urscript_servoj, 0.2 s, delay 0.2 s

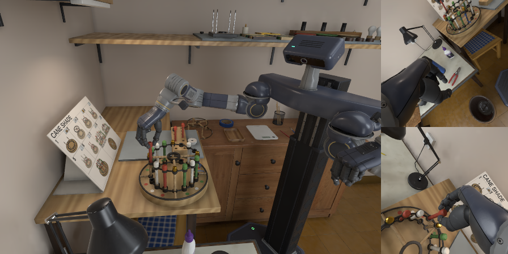R joints 33 96 -64 71 65 -85 34, 637 -187 214, 3 -1 -100, 100 2 3, 11, tips 15 33 124, 24 57 126, 6 60 125, -10 43 56, -22 42 51. L joints 101 83 -30 121 126 -105 0, 248 300 231, 0 -1 -100, -82 57 0, 7, tips 15 -31 125, 15 -62 125, 6 -44 74, -10 -41 66, -21 -39 59. Torso joints 558. Base. Camera 892 497 639, -48 -76 -44, -85 52 3
servoj([0.5758, 1.6839, -1.1187, 1.2463, 1.1271, -1.4869, 0.5858]) # right
rq_move(226) # right
set_thumb([0.015, 0.033, 0.124]) # right
set_index([0.024, 0.057, 0.126]) # right
set_middle([0.006, 0.060, 0.125]) # right
set_ring([-0.010, 0.043, 0.056]) # right
set_little([-0.022, 0.042, 0.051]) # right
servoj([1.7681, 1.4563, -0.5222, 2.1185, 2.1996, -1.8390, -0.0056]) # left
rq_move(237) # left
set_thumb([0.015, -0.031, 0.125]) # left
set_index([0.015, -0.062, 0.125]) # left
set_middle([0.006, -0.044, 0.074]) # left
set_ring([-0.010, -0.041, 0.066]) # left
set_little([-0.021, -0.039, 0.059]) # left
set_torso([0.558])
set_base([0.000, 0.000, 0.0000])

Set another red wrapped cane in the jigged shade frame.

servoj([0.6111, 1.5897, -1.1952, 1.3232, 1.0753, -1.4043, 0.6358]) # right
rq_move(255) # right
set_thumb([0.017, 0.044, 0.121]) # right
set_index([0.022, 0.050, 0.123]) # right
set_middle([0.006, 0.055, 0.123]) # right
servoj([1.7680, 1.4587, -0.5204, 2.1165, 2.2016, -1.8397, -0.0050]) # left
set_thumb([0.015, -0.032, 0.125]) # left
set_index([0.015, -0.063, 0.125]) # left
set_middle([0.006, -0.044, 0.075]) # left
set_torso([0.557])
